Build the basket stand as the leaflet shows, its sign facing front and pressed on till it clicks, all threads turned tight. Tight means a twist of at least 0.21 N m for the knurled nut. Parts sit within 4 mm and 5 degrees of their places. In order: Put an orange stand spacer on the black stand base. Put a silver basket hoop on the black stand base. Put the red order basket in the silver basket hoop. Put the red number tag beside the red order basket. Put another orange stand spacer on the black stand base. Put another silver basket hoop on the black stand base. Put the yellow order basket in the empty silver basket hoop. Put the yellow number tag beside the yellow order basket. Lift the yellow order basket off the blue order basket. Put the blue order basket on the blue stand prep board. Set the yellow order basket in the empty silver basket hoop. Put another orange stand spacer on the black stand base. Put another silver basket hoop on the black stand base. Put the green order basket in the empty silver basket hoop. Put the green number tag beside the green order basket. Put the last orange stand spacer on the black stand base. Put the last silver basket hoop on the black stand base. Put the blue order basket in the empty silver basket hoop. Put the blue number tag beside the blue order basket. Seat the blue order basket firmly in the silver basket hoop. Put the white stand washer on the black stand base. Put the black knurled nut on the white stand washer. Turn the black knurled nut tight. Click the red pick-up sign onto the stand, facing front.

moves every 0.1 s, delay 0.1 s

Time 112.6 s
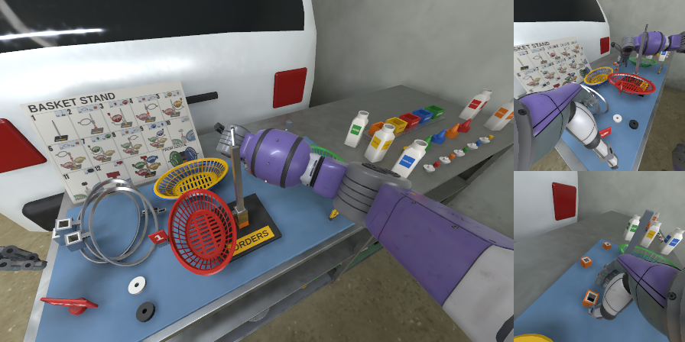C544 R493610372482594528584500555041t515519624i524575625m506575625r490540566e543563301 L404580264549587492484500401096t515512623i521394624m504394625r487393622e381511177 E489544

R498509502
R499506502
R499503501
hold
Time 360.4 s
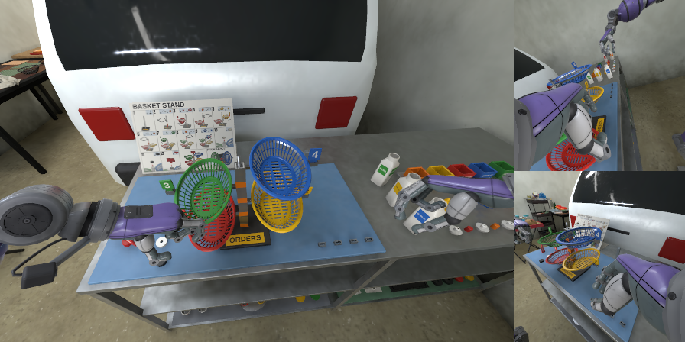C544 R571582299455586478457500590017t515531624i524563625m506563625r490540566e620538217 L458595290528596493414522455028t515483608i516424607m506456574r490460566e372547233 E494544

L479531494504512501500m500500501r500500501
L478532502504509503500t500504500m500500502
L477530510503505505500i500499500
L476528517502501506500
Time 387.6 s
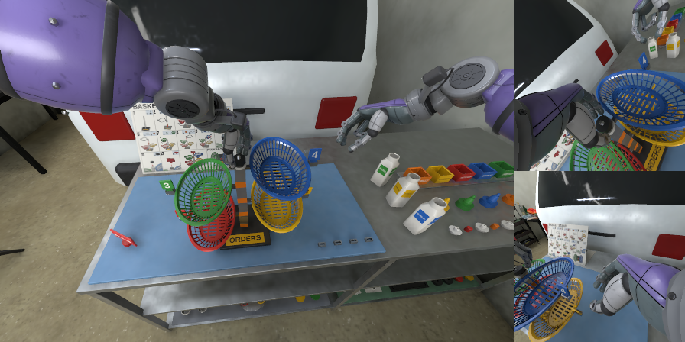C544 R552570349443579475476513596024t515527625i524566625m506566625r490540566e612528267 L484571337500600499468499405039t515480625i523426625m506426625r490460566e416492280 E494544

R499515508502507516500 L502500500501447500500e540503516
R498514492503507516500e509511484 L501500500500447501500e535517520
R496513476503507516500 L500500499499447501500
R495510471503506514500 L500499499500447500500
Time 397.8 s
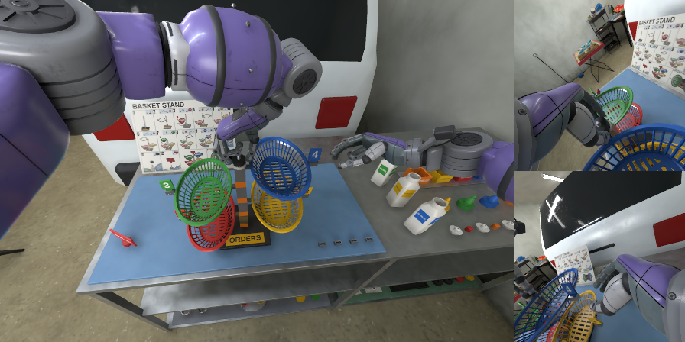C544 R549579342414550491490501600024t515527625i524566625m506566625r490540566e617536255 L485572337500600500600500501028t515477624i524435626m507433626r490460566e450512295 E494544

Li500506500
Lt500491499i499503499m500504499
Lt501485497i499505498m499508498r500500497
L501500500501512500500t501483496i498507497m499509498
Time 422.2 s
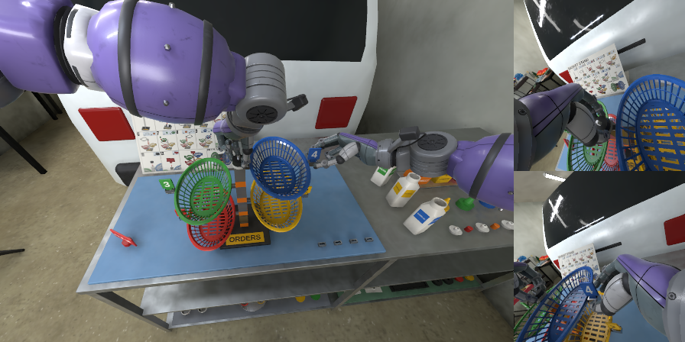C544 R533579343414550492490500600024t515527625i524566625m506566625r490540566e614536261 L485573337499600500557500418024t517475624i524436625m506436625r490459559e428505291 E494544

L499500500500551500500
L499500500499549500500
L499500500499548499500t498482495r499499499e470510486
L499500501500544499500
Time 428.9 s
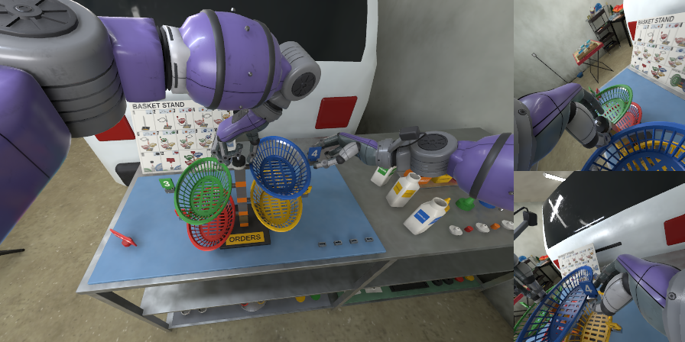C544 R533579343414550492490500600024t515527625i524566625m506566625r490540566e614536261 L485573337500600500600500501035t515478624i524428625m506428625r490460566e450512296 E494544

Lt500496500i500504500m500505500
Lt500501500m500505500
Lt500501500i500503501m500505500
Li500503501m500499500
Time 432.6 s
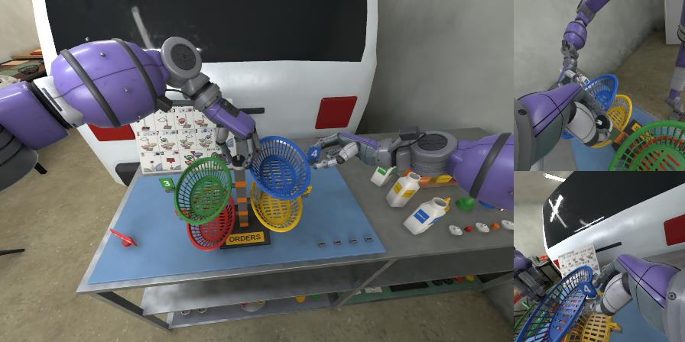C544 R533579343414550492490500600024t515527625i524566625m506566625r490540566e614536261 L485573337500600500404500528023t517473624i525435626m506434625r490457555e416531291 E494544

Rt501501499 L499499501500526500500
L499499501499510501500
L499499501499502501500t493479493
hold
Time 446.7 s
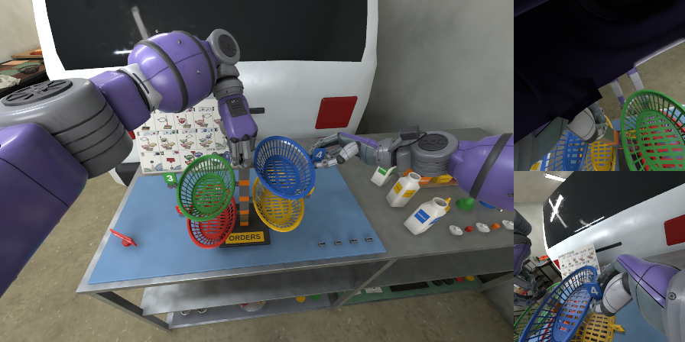C544 R533579342414550492490500600024t515527624i524566625m506566625r490540566e615537261 L484572335500600499457501590005t518461622i522449622m506434625r490456555e442529298 E494544

hold
L503501502t498484493i499504499m499515494
L502501502t497497498i501494501m499506497r500502503
L501501502t495516503i502480504m499492500r500501506
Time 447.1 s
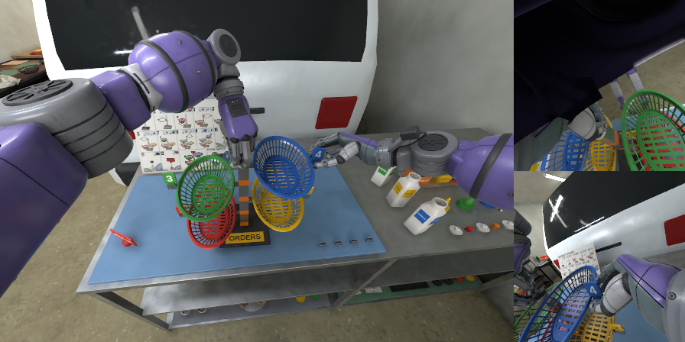C544 R533579342414550492490500600024t515527624i524566625m506566625r490540566e615537261 L484572335500600499457501590002t520459621i522448622m507436625r490456555e442529298 E494544

L501501502t495527503i502475503m500485500r500502507
L502501501501499500500t494529503i501478502m499483500r500501506
L502500501t489527501m500489500r500501505
L499500500t496512500m500496500r500501504
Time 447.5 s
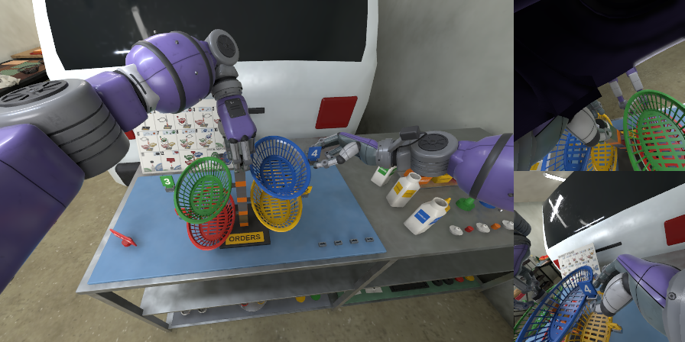C544 R533579342414550492490500600024t515527624i524566625m506566625r490540566e615537261 L484573335500600500457501590042t518480624i524425626m507423625r490459562e441529297 E494544

Lt499501500
Lt501496500m500501500
Lt501495500
hold
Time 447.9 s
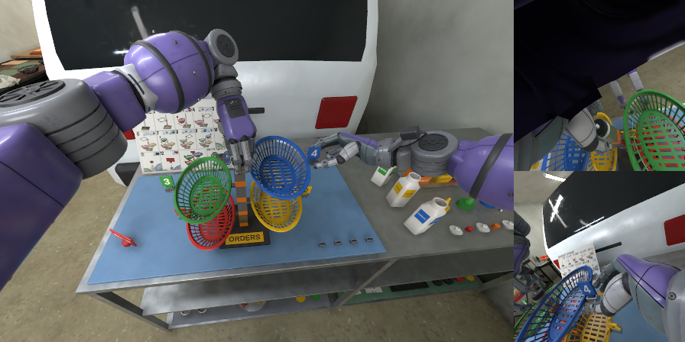C544 R533579342414550492490500600024t515527624i524566625m506566625r490540566e615537261 L483572335500600500457500590055t514490624i524420625m507419625r490460566e440529297 E494544

Rt500501500
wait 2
R500500498 L500493500
R502500497 L499485500
R510500497 L497481495501498500500
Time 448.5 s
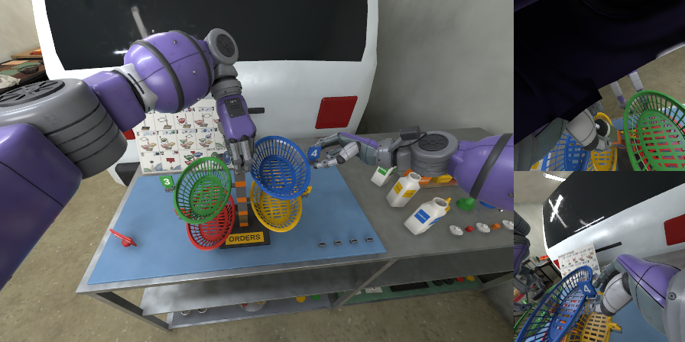C544 R533579342414550492490500600024t515527625i524566625m506566625r490540566e615537260 L483571335500600500456500590052t515487624i524420625m506419625r490460566e440529297 E494544

R519500497 L493482489502496500500e474490495
R524499497500500499500 L486493480503492500500
R527498497500499498500 L480504470504488501500
R525497492500497495500 L475513462505485501500
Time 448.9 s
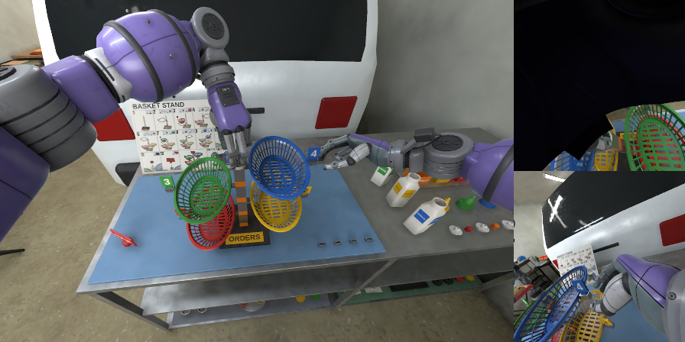C544 R540579341414551492490499600023t515527625i524566625m506566625r490540566e616537257 L480565331500600503451497587052t515487624i524420625m506419625r490460566e429526295 E494544

R520492485502494493500 L473516459506483500500e434509468
R516490477503491490500 L472517457506483500500e439507462
R513489471503489487500 L473518457505483500500e445507458
R513492468503490486500 L474517463504483499500
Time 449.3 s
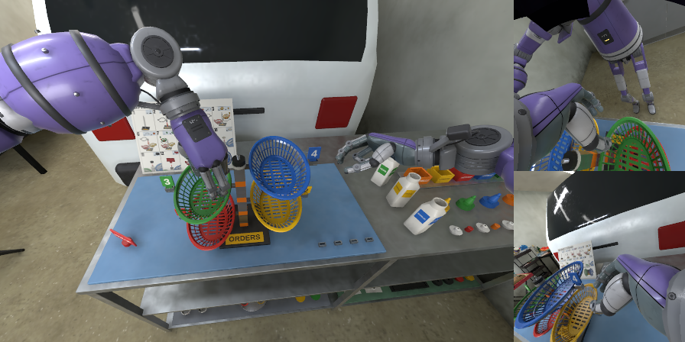C544 R549577336419558487484499599023t515528625i524566625m506566625r490540566e619533249 L470571316497599511434489574052t515487624i524420625m506419625r490460566e401529282 E494544

R515496466503490487500 L473518467504482499500
R518500464503490488500 L475516474503482499500
R521506462503491488500 L476515482502483499500
R525511460504492488500e502493463 L477515489502482498500
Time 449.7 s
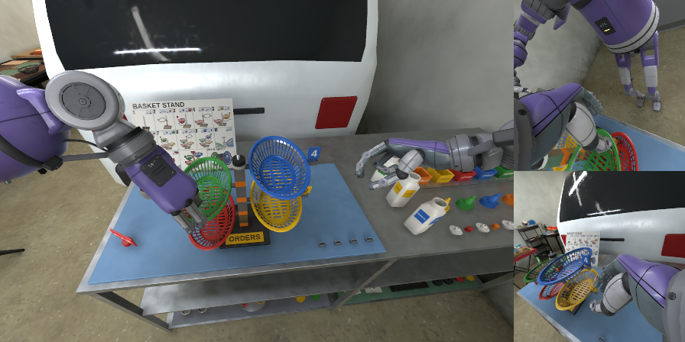C544 R557575319437575479467499595023t515528625i524566625m506566625r490540566e621530238 L457579300493598518415485550052t515487624i524420625m506419625r490460566e383532264 E494544

R526514460504493489500e500496461 L478514495501482498500
R522513466503495491500 L478513503500482497500
R516510475502496494500 L479512509500482497500
R509506487 L479512512499482496500
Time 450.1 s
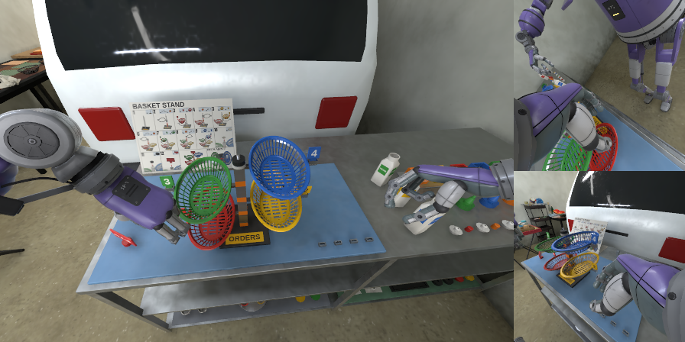C544 R568580303452585479458499591023t515528625i524566625m506566625r490540566e621527222 L447585297491598518404487525052t515487624i524420625m506419625r490460566e375534249 E494544

R503502496500499499500 L479512513499482496500
L479512513499481496500
L479512512499481497500
L478512512500481497500
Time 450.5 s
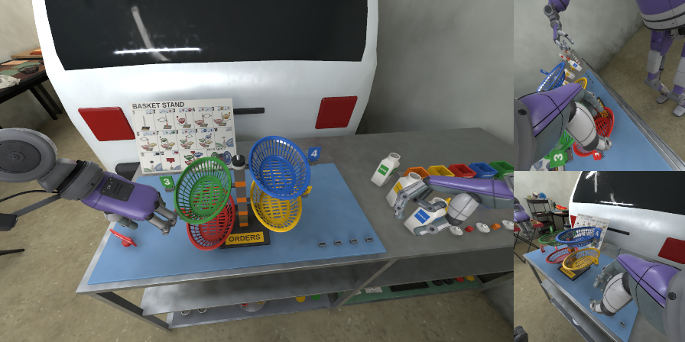C544 R571582299455587479456500590023t515528625i524566625m506566625r490540566e621527218 L438590302493599514400493498052t515487624i524420625m506419625r490460566e372535241 E494544

L478513511500482497500
L476514511500482496500
L475516511499482496500
L475516510499482497500
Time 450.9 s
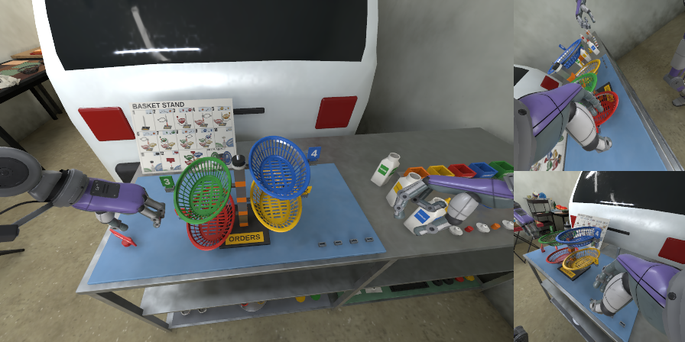C544 R571582299455587478456500590023t515528625i524566625m506566625r490540566e621527218 L430595307494599511404497473052t515487624i524420625m506419625r490460566e371536235 E494544

L473517510500481497500
L473517509500482497500
L473518509499482497500
L472518509499482498500
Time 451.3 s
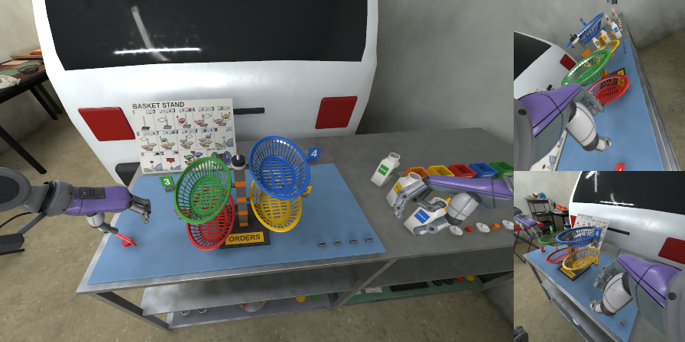C544 R571582299455587478456500590023t515528625i524566625m506566625r490540566e621527218 L417603312497600508417502444052t515487624i524420625m506419625r490460566e370537231 E494544

L471519508500481498500
L472518508500481497500
L472518509500482497500e500500501
L472519509499482497500
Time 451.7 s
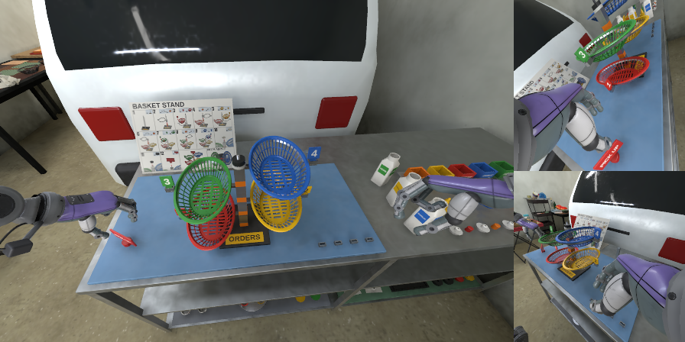C544 R571582299455587478456500590023t515528625i524566625m506566625r490540566e621527218 L404612316500600506436505423052t515487624i524420625m506419625r490460566e370538229 E494544

L472519509499482497500
L480524506500487498500
L490525504501493500500
L496518502
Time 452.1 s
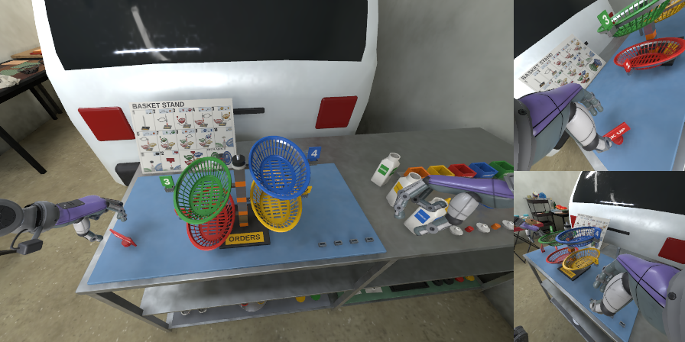C544 R571582299455587478456500590023t515528625i524566625m506566625r490540566e621527218 L393620319503600505458506410052t515487624i524420625m506420625r490460566e371540231 E494544

hold
L500501500500500500500
hold
hold
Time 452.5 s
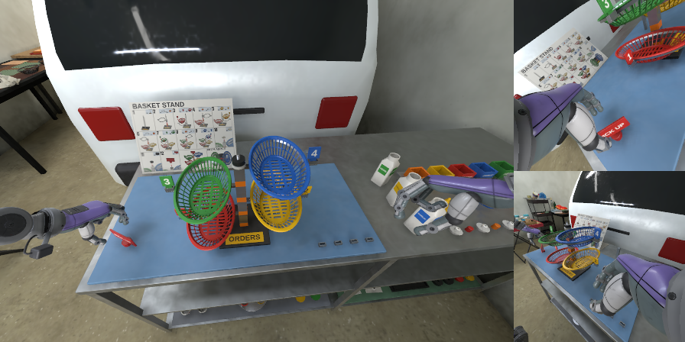C544 R571582299455587478456500590023t515528625i524566625m506566625r490540566e621527218 L392625320503600506460506409052t515487624i524420625m506420625r490460566e371541233 E494544

L500504501t500498500i500502500m500502500
L500509501t500492500i500508500m500508500
L501516502t500488500i500512500m500512500
L501519502t500489500i500512500m500512500
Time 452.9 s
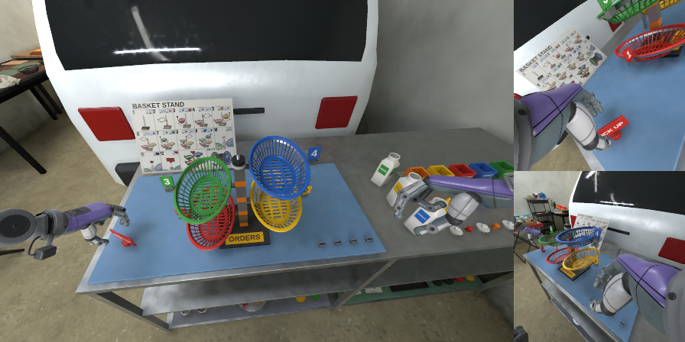C544 R571582299455587478456500590023t515528625i524566625m506566625r490540566e621527218 L392628320503600506460506409044t515483624i524424626m506424625r490460566e371542234 E494544

L500518502t500491500i500506500m500505500
L500514501t500498500i500504500m500504500
L501510500500501500500t500497500
L500507500i500503499r500500499
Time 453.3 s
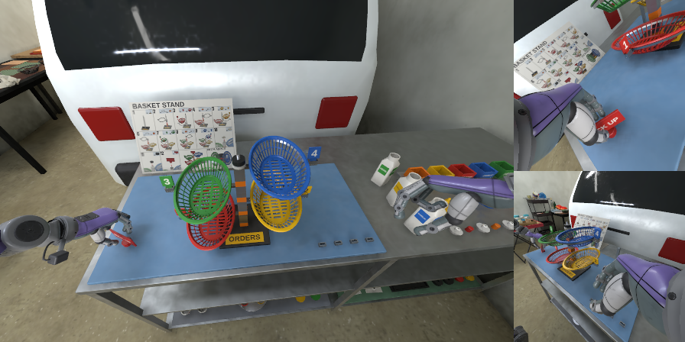C544 R571582299455587478456500590023t515528625i524566625m506566625r490540566e621527218 L393635321503600506459506409026t515474624i524434626m506433625r490460566e373546237 E494544

Lt501491498i499505499m500505499r500500497
Lt500499500i500501500m500501500r501500500
Li500498500r500500501
hold
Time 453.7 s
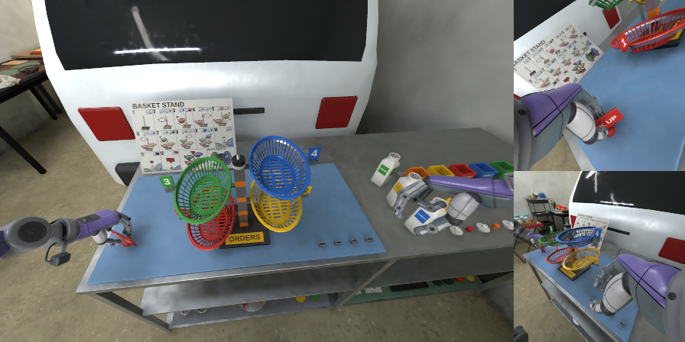C544 R571582299455587478456500590023t515528625i524566625m506566625r490540566e621527218 L393636321503600505459506409016t515468623i523438625m506437625r490460564e373547237 E494544

Lt500499500i500502500m500502500
Lt500496500m500504500
Lm500505500
Lt500496500i500504500m500504500
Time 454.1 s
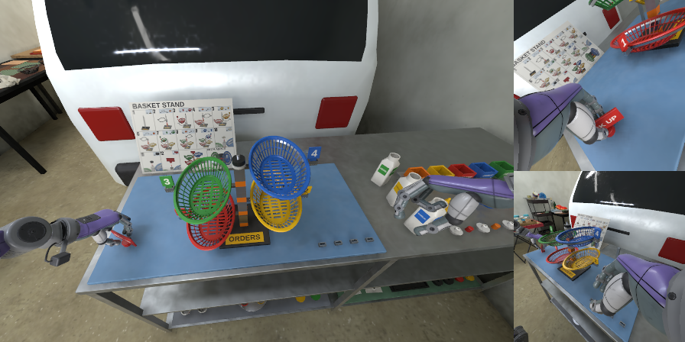C544 R571582299455587478456500590023t515528625i524566625m506566625r490540566e621527218 L393636321503600505459506409016t515469624i524438625m506438625r490460566e373547237 E494544

Lt500496500i500504500m500505500
Li500504500m500505500
Lt500496500i500504500m500505500
Lt500496500i500504500m500505500
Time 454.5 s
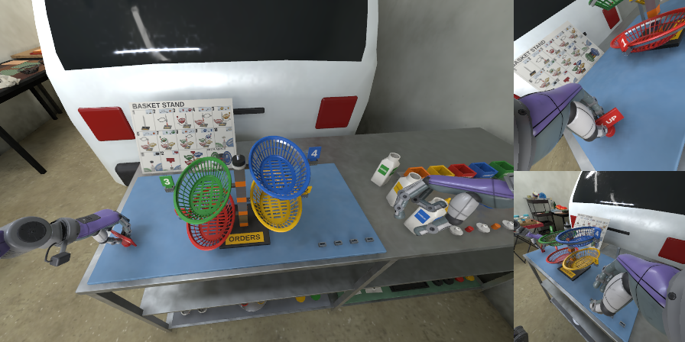C544 R571582299455587478456500590023t515528625i524566625m506566625r490540566e621527218 L393636321503600505459506409007t515465624i524442625m506444625r490460566e373547237 E494544

Lt500496500i500505500m500505500
Lt500501500i500505500m500501500
Lt501492498i499503499m500503498r500500499
Lt502477490i498509495m499510494r500500497
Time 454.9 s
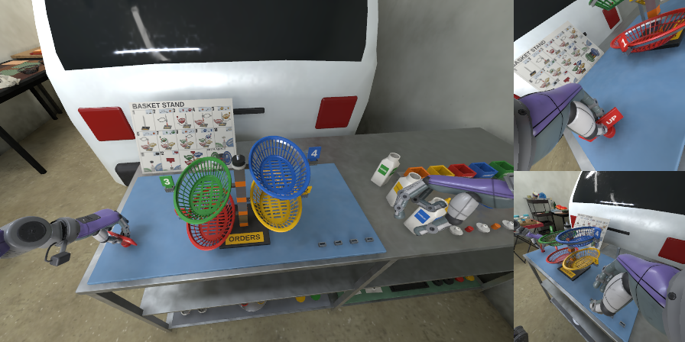C544 R571582299455587478456500590023t515528625i524566625m506566625r490540566e621527218 L393636321503600506459506409003t515464625i524446626m507447626r490460566e373547237 E494544

Lt505464481i496514492m498516490
Lt505464479i496516491m498517489r500500497
L500499500t505465481i496517492m498518489r500500497
L500495500i498519491
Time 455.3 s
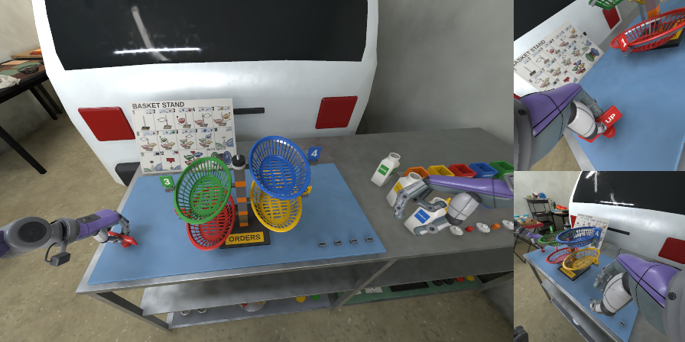C544 R571582299455587478456500590023t515528625i524566625m506566625r490540566e621527218 L393636321503600505459506409000t516459623i520444625m506447625r490460563e373547237 E494544

L500490500t504467482i501521491r500500497
L500484500t503467482i501522490m499516491r500499497
L500480500
L500482500i498520490r500499497
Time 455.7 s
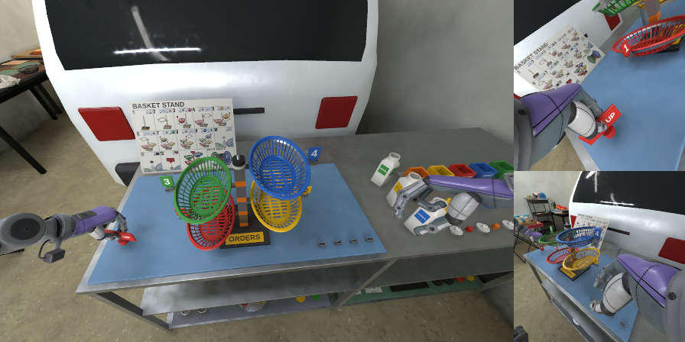C544 R571582299455587478456500590023t515528625i524566625m506566625r490540566e621527218 L393631321503600506459506409000t517460623i523445625m506448625r490459559e372545236 E494544

L500487500t502466481i496518491m498518489
L500493500
L500498500i499519491r500499499
hold
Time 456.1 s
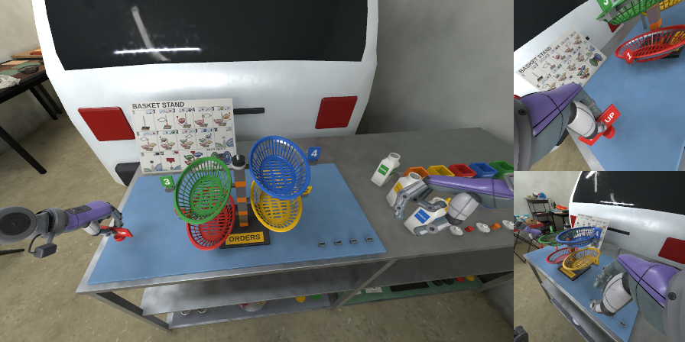C544 R571582299455587478456500590023t515528625i524566625m506566625r490540566e621527218 L393626321503600506459506409000t516460623i519444625m505449625r490458557e371543234 E494544

hold
L505490501500499501500
L512478501t501466481i497518491m500517489r500499499
L519465502501498501500
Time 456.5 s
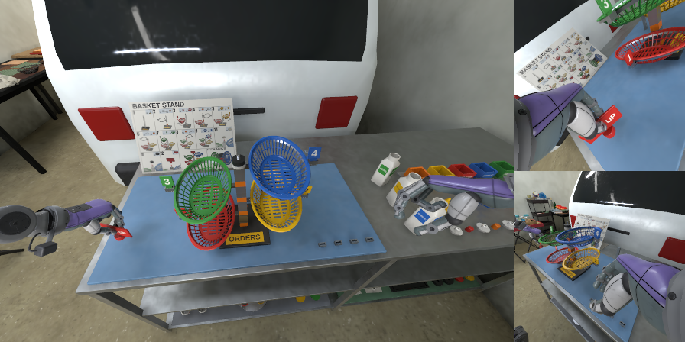C544 R571582299455587478456500590023t515528625i524566625m506566625r490540566e621527218 L394623321502600506460506409000t516460623i523445625m505448625r490457556e371542233 E494544

L524458502501498501500e497484492
L526454502501498502500
L527453502501498502500
L526455502500498501500
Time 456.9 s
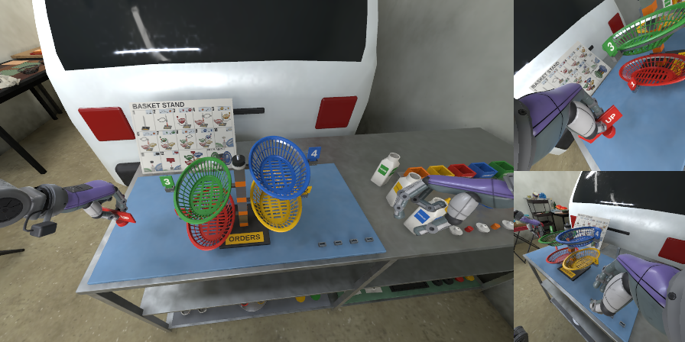C544 R571582299455587478456500590023t515528625i524566625m506566625r490540566e621527218 L404605322499600508462507408000t516460623i523445625m505448625r490456555e370536230 E494544

L526453503500498501500
L527454503501498501500
L528455503501498501500
L530457503501498501500t500467482i497518492
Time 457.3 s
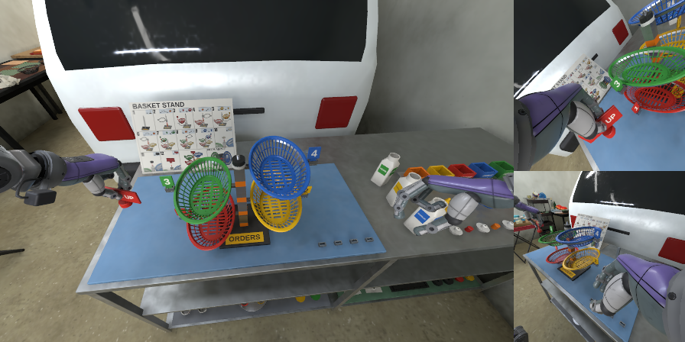C544 R571582299455587478456500590023t515528625i524566625m506566625r490540566e621527218 L416585323497600509465507407000t516460623i523445625m505448625r490456555e370533231 E494544

L532462504501498500500
L535466506502498499500
L538471507502498499500e508490529
L543477508502499498500
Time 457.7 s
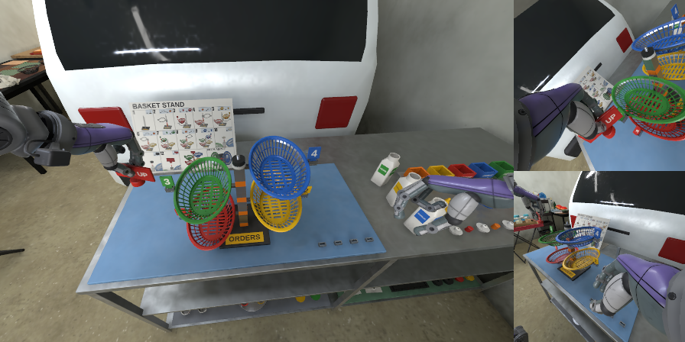C544 R571582299455587478456500590023t515528625i524566625m506566625r490540566e621527218 L431568325497599511468510406000t515460623i523445625m505448625r490456555e372531241 E494544

L546481509503499497500
L548486509502498496500
L550487510502498496500
R500500500 L550489512502497497500e529491543
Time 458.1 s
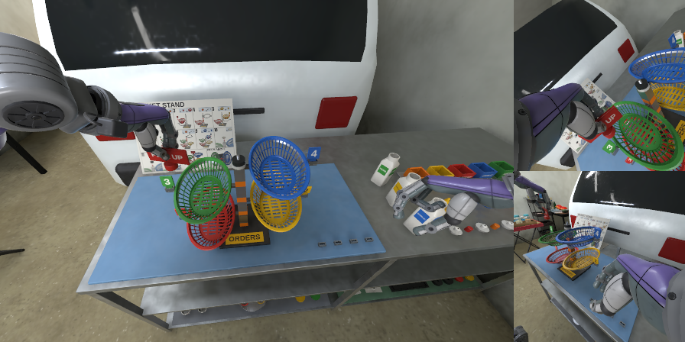C544 R571582299455587478456500590023t515528625i524566625m506566625r490540566e621527218 L451561329501599514471514405000t515460623i523445625m505448625r490456555e379528257 E494544

L550489512501496498500e534487543
L551489512500495499500
L550491511499495500500
L543496510499495500500
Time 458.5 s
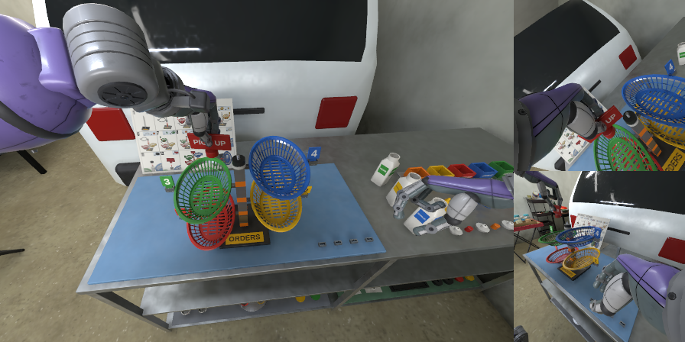C544 R571582299455587478456500590023t515528625i524566625m506566625r490540566e621527218 L474556334502599515478515404000t515460623i523445625m505448625r490456555e393523276 E494544

L533503508499496500500
L518504504
L505502501
Lt499467482
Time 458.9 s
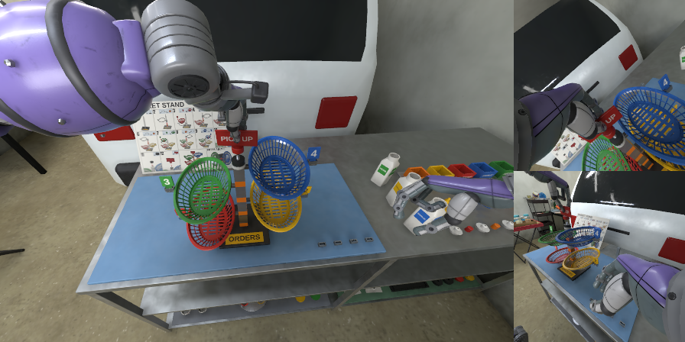C544 R571582299455587478456500590023t515528625i524566625m506566625r490540566e620527218 L485556336501599513483513402000t515460623i523445625m505448625r490456555e407522286 E494544

hold
L500501500500499500500
L500502500500496499500
L499503500500493499500
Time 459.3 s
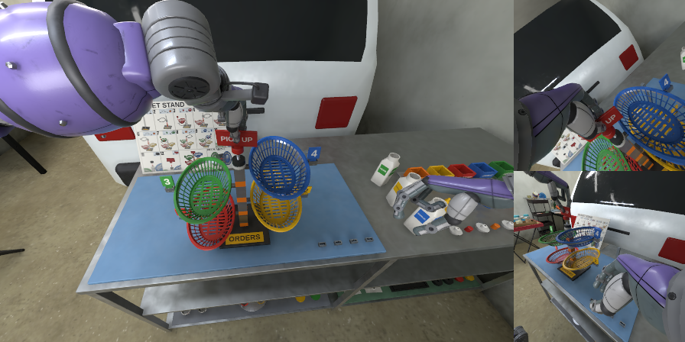C544 R571582299455587478456500590023t515528625i524566625m506566625r490540566e621527218 L485557337502599514484514402000t515460623i523445625m505447625r490456555e407522286 E494544

L499506500499493499500
L499508500499494500500
L500508500499496500500e502500501
L500508500
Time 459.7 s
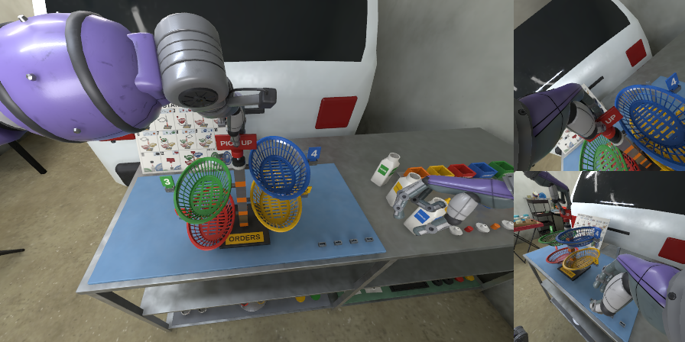C544 R571582299455587478456500590023t515528625i524566625m506566625r490540566e621527218 L485560337501599513494513401000t515460623i523446625m505447625r490456555e409523287 E494544

L500506500
L500506500
hold
hold
L499501500500497500500
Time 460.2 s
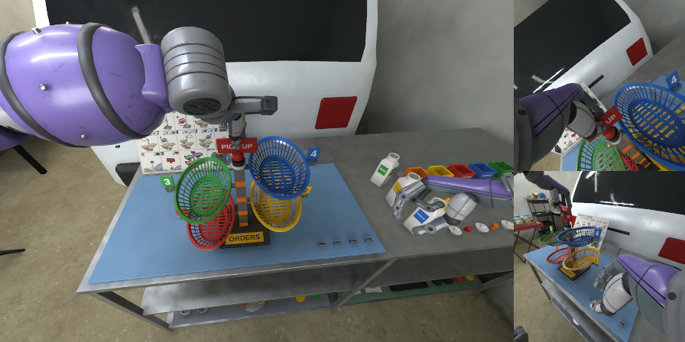C544 R571582299455587478456500590023t515528625i524566625m506566625r490540566e621527219 L485562337501599513494513401000t515460623i523445625m505447625r490456555e409524287 E494544

L499500499500495500500
L499501500t499468483m499519488
L499503500
hold
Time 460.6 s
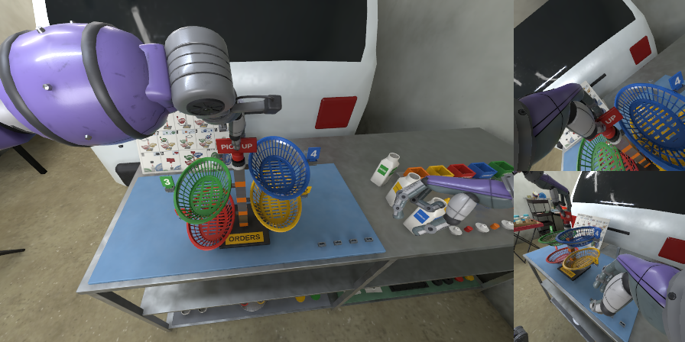C544 R571582299455587478456500590023t515528625i524566625m506566625r490540566e621527218 L485562337501599513499513401000t514460623i523446625m505447625r490456555e410524288 E494544

hold
L500501500500497500500
L500500500500495500500
L500501500
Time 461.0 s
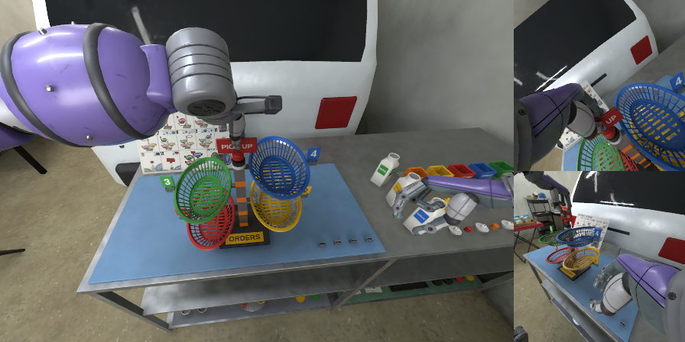C544 R571582299455587478456500590023t515528625i524566625m506566625r490540566e621527219 L485562337501599513500513401000t514460623i523446625m507447625r490456555e410524288 E494544

L499503499
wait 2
L500504500
L500506500
L499509500
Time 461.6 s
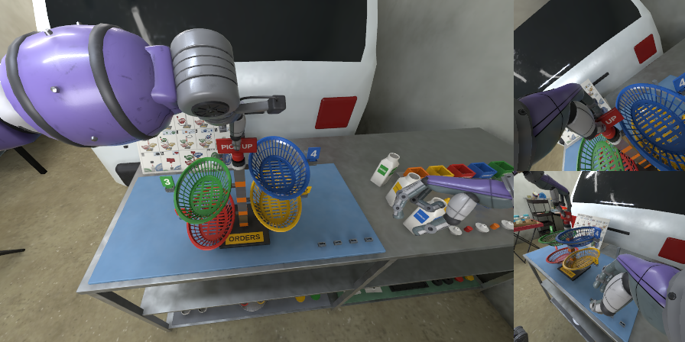C544 R571582299455587478456500590023t515528625i524566625m506566625r490540566e621527219 L485562337501599514503514401000t514460624i523446625m507447625r490456555e411524289 E494544

L499512500
L499513500
L499514500t506466481m498518490
L499514500498500501500
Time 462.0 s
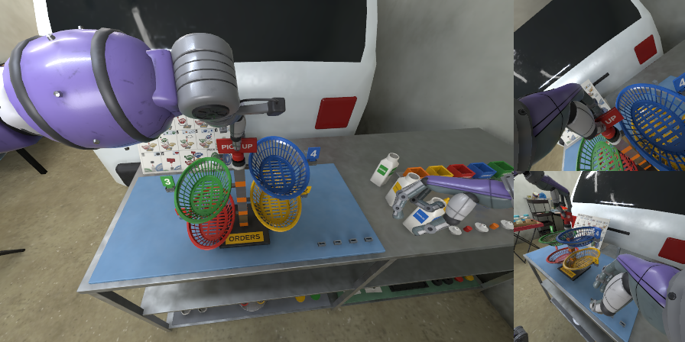C544 R571583299455587478456500590023t515528625i524566625m506566625r490540566e621527219 L485562337501599514503514401000t514460623i523446625m507447625r490456555e411525289 E494544

hold
L499513500
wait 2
L499511500
L499509500
L499504500
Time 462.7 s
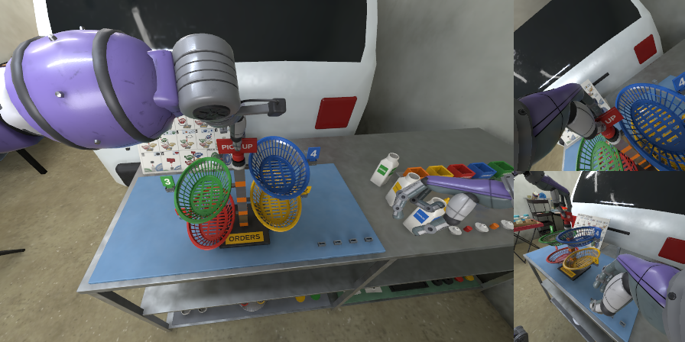C544 R571583299455587478456500590023t515528625i524566625m506566625r490540566e621527219 L485562337501599514503514401000t515459623i523446625m505446625r490456555e411525289 E494544

L499500500
L499498500
L499497500
L499497500e499495499
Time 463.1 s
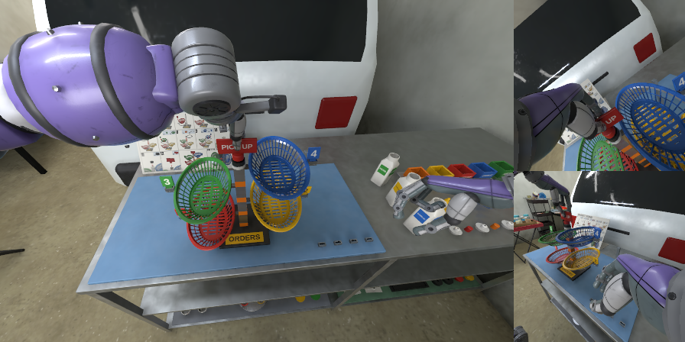C544 R571582299455587478456500590023t515528625i524566625m506566625r490540566e621527218 L485562336500599513503513401000t515460623i523446625m505446625r490456555e411524289 E494544

hold
hold
L499498500t503473487i498513494m500515492
L499500500t501491497i499505499m500505498
Lt500501500i500499500m500499500
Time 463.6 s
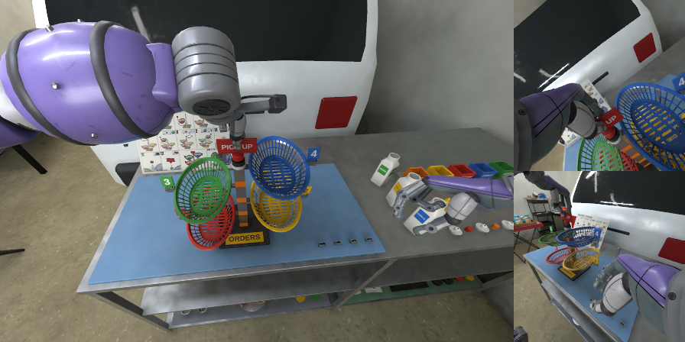C544 R571582299455587478456500590023t515528625i524566625m506566625r490540566e621527218 L485562337500599513503513401000t515460623i524446625m504446626r490456555e411523288 E494544

Lt500501500i499499500
Lt500501499i500498499m500498499
Lt500502500i500498500m500498500
Lt500505500i500494500m500494500r500501502
